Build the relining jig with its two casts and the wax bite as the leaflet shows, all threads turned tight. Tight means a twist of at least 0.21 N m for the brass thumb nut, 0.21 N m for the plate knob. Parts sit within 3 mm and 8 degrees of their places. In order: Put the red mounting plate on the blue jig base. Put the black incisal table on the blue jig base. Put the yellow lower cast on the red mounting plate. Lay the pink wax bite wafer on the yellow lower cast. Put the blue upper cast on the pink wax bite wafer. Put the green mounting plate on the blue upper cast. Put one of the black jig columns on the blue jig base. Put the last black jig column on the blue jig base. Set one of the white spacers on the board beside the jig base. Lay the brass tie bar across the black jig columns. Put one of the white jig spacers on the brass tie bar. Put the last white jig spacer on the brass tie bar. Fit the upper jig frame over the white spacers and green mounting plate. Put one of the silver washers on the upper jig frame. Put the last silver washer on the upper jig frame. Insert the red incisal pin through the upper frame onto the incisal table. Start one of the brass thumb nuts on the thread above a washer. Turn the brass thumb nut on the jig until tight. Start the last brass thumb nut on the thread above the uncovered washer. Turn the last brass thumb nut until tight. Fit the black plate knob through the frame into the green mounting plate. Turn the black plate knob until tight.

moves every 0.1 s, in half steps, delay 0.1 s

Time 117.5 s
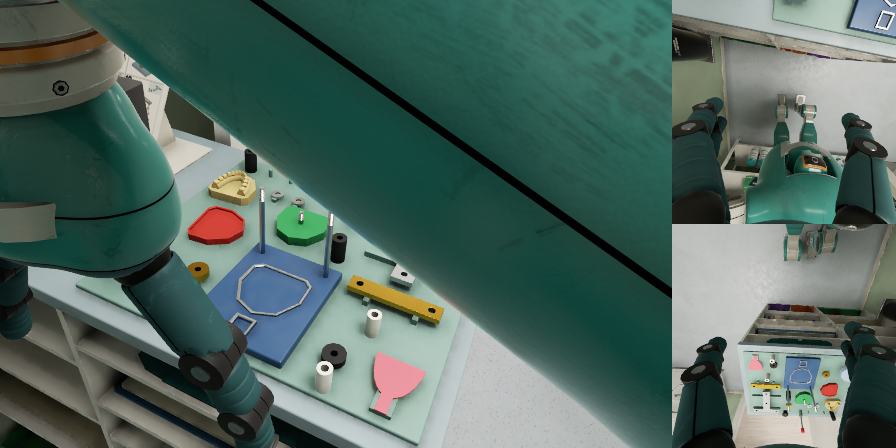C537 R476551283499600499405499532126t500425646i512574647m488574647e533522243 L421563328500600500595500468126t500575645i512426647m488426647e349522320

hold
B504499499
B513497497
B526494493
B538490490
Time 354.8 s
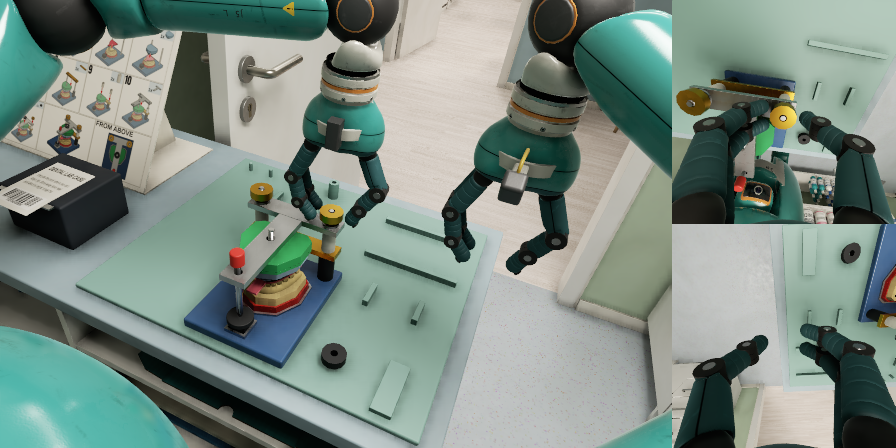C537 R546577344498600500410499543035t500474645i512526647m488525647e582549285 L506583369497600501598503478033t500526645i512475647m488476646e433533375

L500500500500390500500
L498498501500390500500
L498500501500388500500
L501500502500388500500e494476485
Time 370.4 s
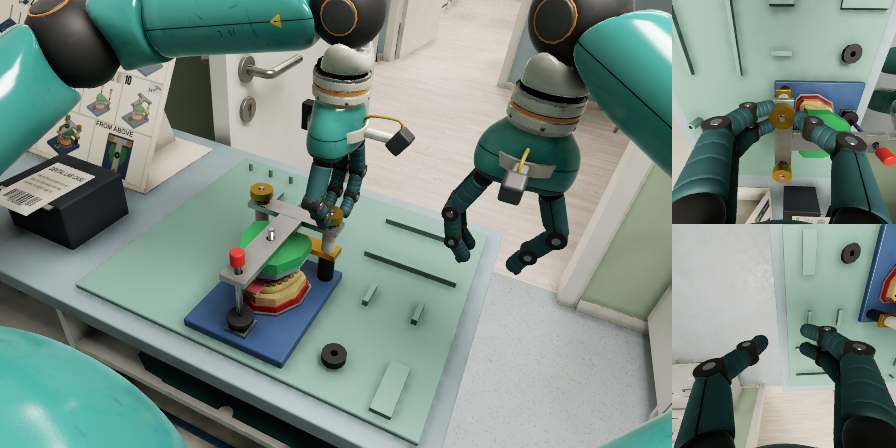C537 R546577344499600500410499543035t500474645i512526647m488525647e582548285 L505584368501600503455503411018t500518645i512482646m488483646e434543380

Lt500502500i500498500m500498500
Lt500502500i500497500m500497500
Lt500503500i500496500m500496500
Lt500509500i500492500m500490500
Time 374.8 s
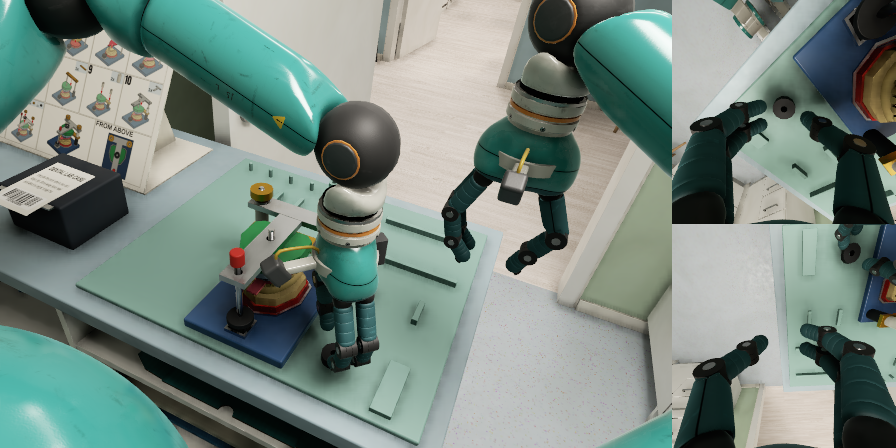C537 R546577344498600500410499543035t500474645i512526647m488525647e582548285 L508605336501600497466503594035t500526645i512474646m488475646e442526365

L500518500t500495500i500504500m500504500
L500510500t500495500i500504500m500504500
Lt500495500i500504500m500504500
L500502500t500501500i500504500m500501500
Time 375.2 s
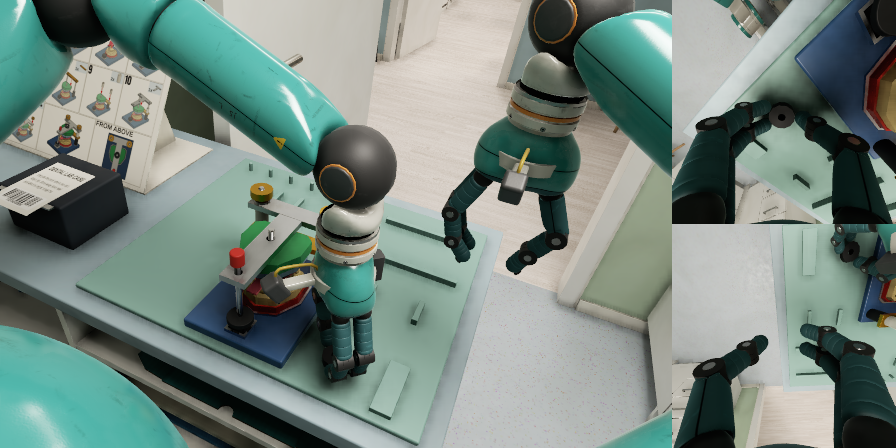C537 R546577344498600500410499543035t500474645i512526647m488525647e582548285 L508610336501600497466503594025t500521645i512478646m488479646e443527365

Lt500501500i500501500m500499500
Lt500493498i500503499m500504499
Lt500486495i500507497m500509497
Li500507498
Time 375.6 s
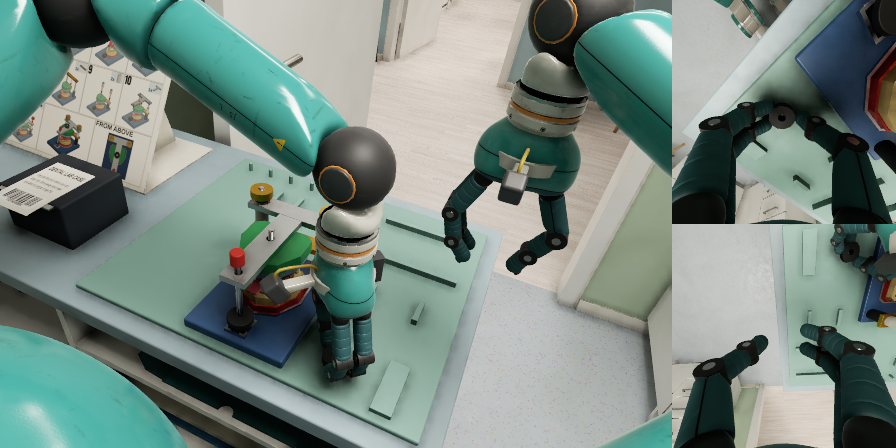C537 R546577344498600500410499543035t500474645i512526647m488525647e582548285 L508610336501600497466503594023t500520645i512480646m488479646e443528365

Lt500489496i500508498m500510497
L500498500
L500484500
L499466503500498500500
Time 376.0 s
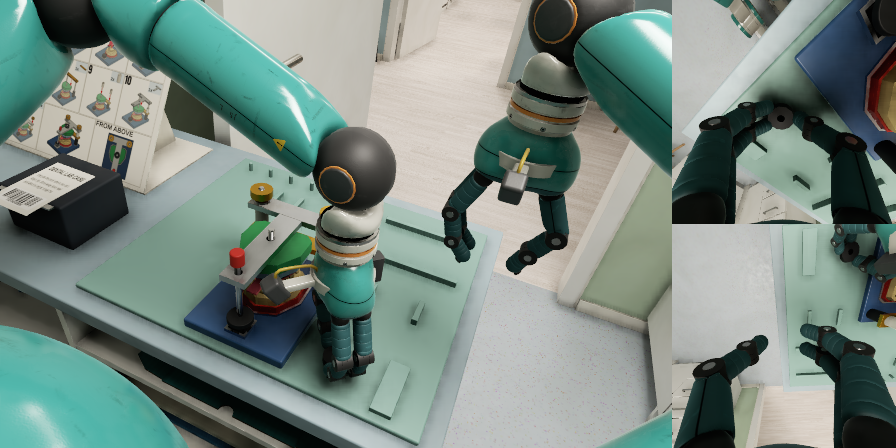C537 R546577344498600500410499543035t500474645i512526647m488525647e582548285 L508610336501600497466503594021t500518645i512481646m488479646e443528366

L491440510500492500500
L482422520500486500500
L472414531500478500500
R498500501500498500500 L465418540500472500500e443480514
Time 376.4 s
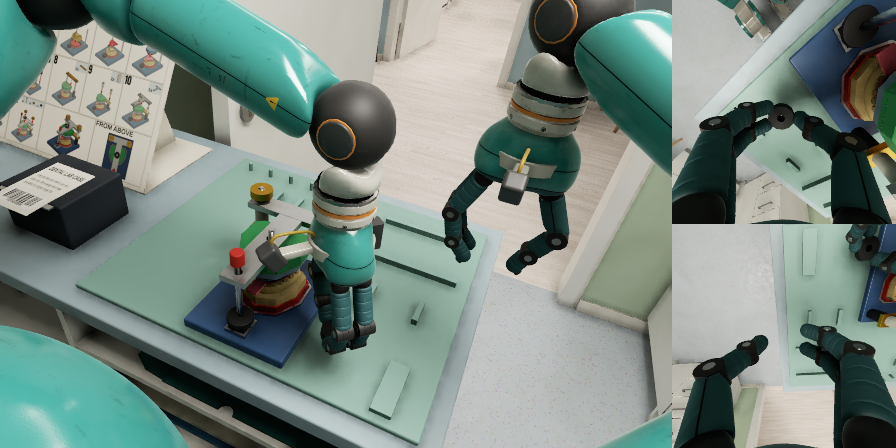C537 R546577344498600500410499543035t500474645i512526647m488525647e582548285 L506598338501600497461503592021t500518645i512481646m488480646e438523365

R487504501504486505500e501498493 L458426550500468500500e438486519
R474510504508472510500e502496484 L452434556501464502500t500489496e434484514
R457516505517452515500e507502480 L447446560501460502500t500490496e432482508
R441520504525438518500 L447462560500458500500
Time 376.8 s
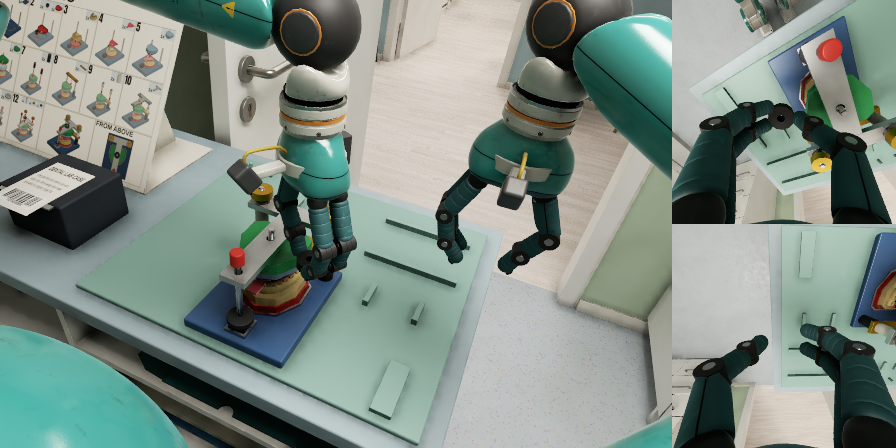C537 R544578344495600503406494533035t500474645i512526647m488525647e582548283 L497582349502600498440503580021t500518645i512481646m488480646e424518368

R434522507530430520500 L458484550500466500500
R432522508534430519500 L472502533501478502500
R434524507536430515500 L487506516501490502500
R434524507541432511500
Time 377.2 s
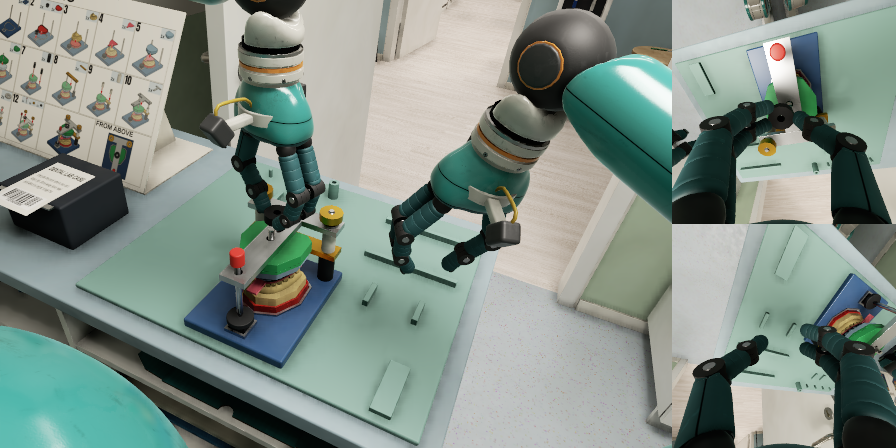C537 R530582346477596517404480482035t500474645i512526647m488525647e584552279 L488578359503600498423503563021t500518645i512481646m488480646e413517370

R434524507545434510500
R434524507546436507500 L500500500
R432526508549438504500
R435526509551444503500
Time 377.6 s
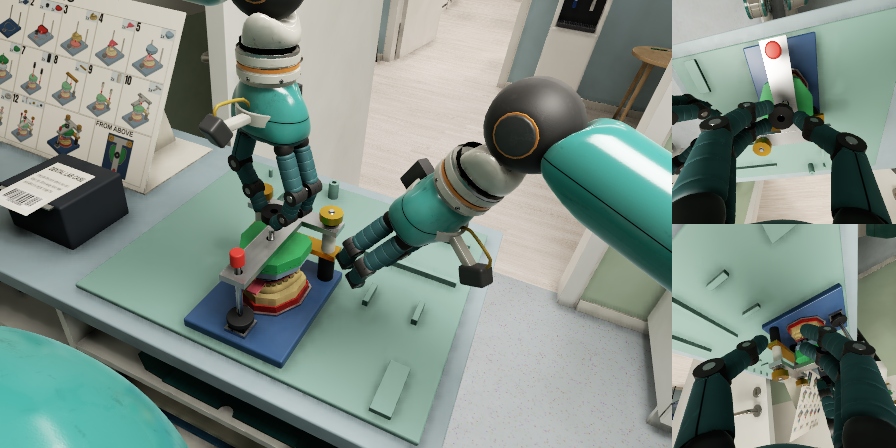C537 R515587348459586530426488434035t500474645i512526647m488525647e586559277 L488578359502600498422503562021t500518645i512481646m488480646e413517370

R448522506542456502500
R466516501530470501500
R483508500515486500500
R494502500504496500500
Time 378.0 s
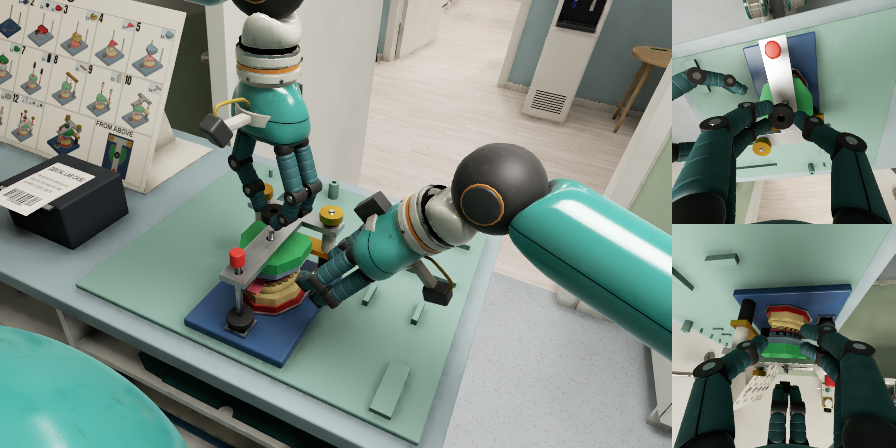C537 R503592349446574539452511413035t500474645i512526647m488525647e588565276 L488578360502600498422503562021t500518645i512481646m488480646e413517370

hold
hold
R490502506
R477502513
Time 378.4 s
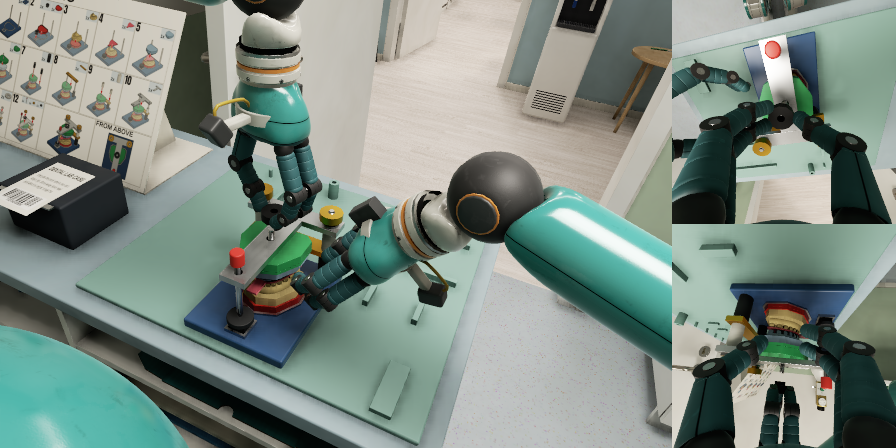C537 R502592349445574540454513412035t500474645i512526647m488525647e588566276 L488578360502600498422503562021t500518645i512481646m488480646e413517370

R476502514
R482502509
R491500504
R496500500500498500500
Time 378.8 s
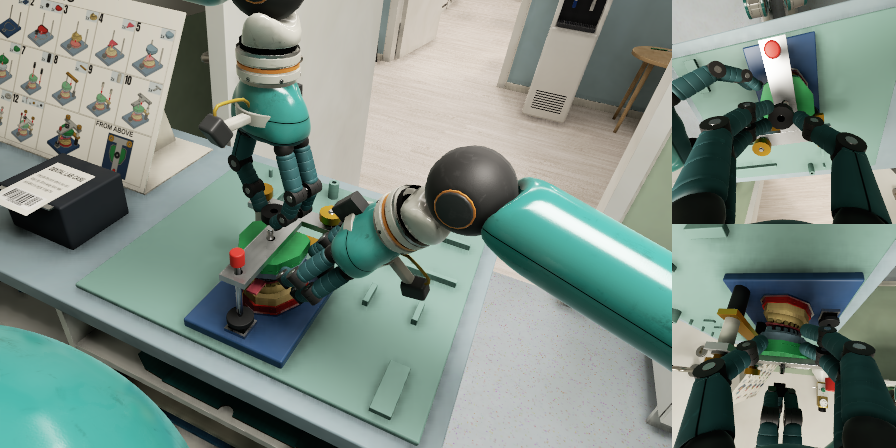C537 R498593352445574540454513412035t500473646i512526647m488525647e586567282 L488578360502600498422503562021t500518645i512481646m488480646e413517370

hold
hold
Rm500501500 L496506500499500498500
L494514500497500497500
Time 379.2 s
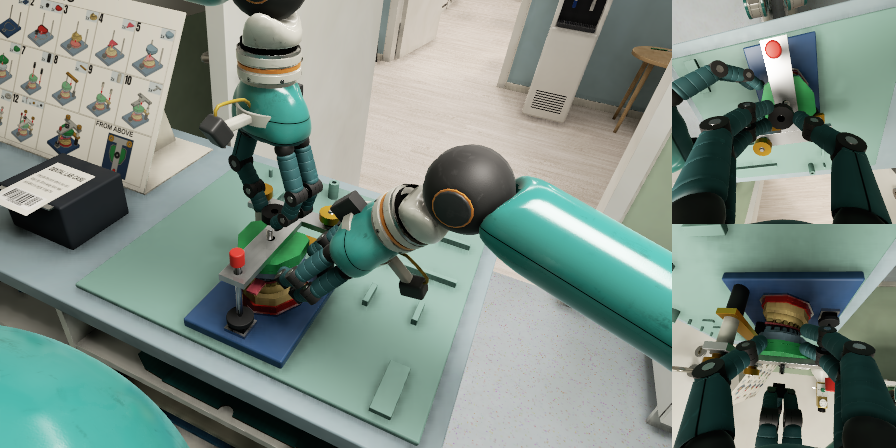C537 R498593352445574539454513412036t500473646i512526647m488525647e586567283 L488578360502600498422503562021t500518645i512481646m488480646e413517370

L494518500
R498500501 L498518501
Rt500502500 L500518500
Rm500499500 L500518500500502500500
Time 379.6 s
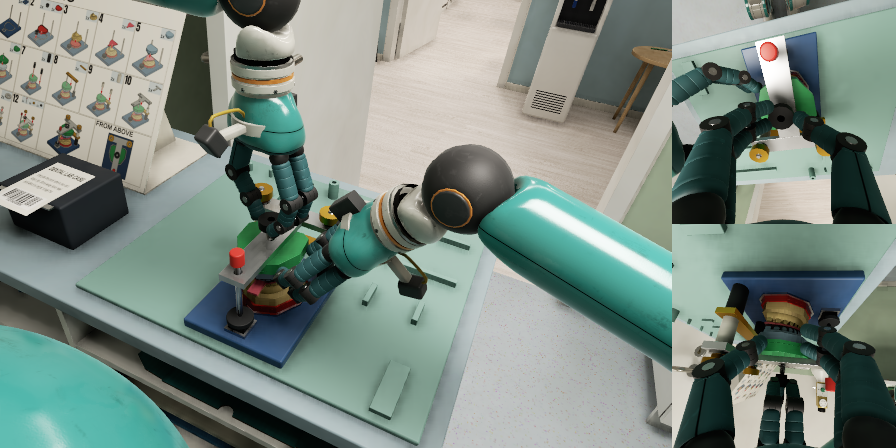C537 R498593352445574539454513412036t500473646i512526647m488526647e586567283 L487581360504600497422505562021t500518645i512481646m488480646e411518371

L500516500500512500500t500489497i500509497m500511497
L500514500500528500500t500488496i500510496m500513496
L501514502500560500500t500487495i500511496m500514495
L502512504501590502500
